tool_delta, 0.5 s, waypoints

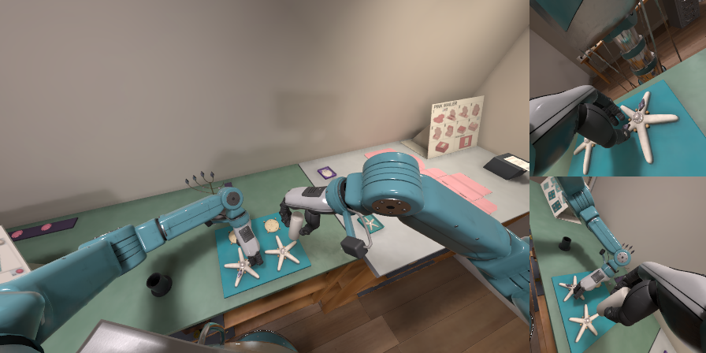R 71 367 216, -5 100 -2, -76 -2 65, 21, tips 15 27 124, 21 63 126, 4 62 124. L -50 606 238, 3 100 -4, -60 4 80, 18, tips 15 -31 124, 21 -64 126, 4 -63 125. Base. Head 10 44. Camera 648, 0 70 72, 100 0 0

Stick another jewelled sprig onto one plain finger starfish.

R500500500500500500485t501508498i500493498m500498499 L444466450519443492497t500499500i500502500m500501500 B500500500
